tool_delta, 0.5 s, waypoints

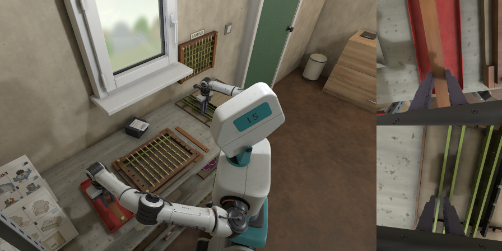R 140 1100 1292, 0 100 0, 71 0 71, 18. L -359 1036 527, 0 100 0, 71 0 71, 29. Base. Camera 1147, 2 69 72, 100 -2 0

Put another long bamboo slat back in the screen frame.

R500500520 L500500500500500500471 B500500500
